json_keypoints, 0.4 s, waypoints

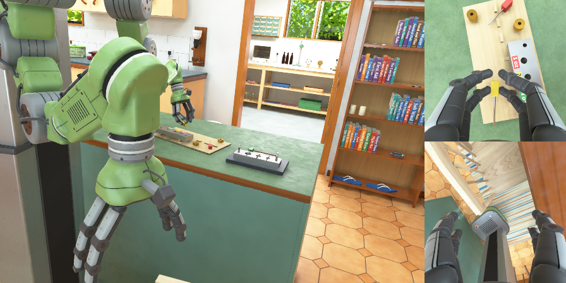R 328 -371 167, 2 -1 -100, -62 -79 -1, 126, tips 18 -74 147, 18 74 147, -18 74 147, -18 -74 147. L 174 650 77, 36 -22 -91, -62 -78 -6, 8, tips 18 12 147, 18 -12 146, -18 -14 148, -18 14 148. Base. Camera 472 -724 474, -11 94 -33, 99 14 8
{"right": {"points": [325.1, -370.0, 286.8, 372.9, -313.2, 167.5, 282.6, -428.1, 166.1], "thumb": [18.4, -73.8, 146.7], "index": [18.4, 73.6, 146.7], "middle": [-18.4, 73.6, 146.7], "ring": [-18.4, -73.6, 146.7]}, "left": {"points": [130.7, 676.3, 185.4, 164.7, 638.8, 75.7, 182.5, 661.0, 77.3], "thumb": [18.4, 12.3, 146.6], "index": [18.4, -12.2, 146.3], "middle": [-18.4, -14.4, 147.9], "ring": [-18.4, 13.9, 147.6]}, "base": [0.0, 0.0, 0.000]}

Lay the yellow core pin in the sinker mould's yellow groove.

{"right": {"points": [325.1, -370.7, 286.6, 372.9, -313.8, 167.4, 282.6, -428.6, 165.8]}, "left": {"points": [170.5, 638.3, 203.6, 194.5, 623.9, 86.0, 217.5, 639.9, 92.3], "thumb": [18.4, 12.4, 147.0], "index": [18.4, -11.9, 146.5], "middle": [-18.4, -6.4, 144.8], "ring": [-18.4, 6.3, 144.4]}, "base": [0.0, -0.1, 0.000]}
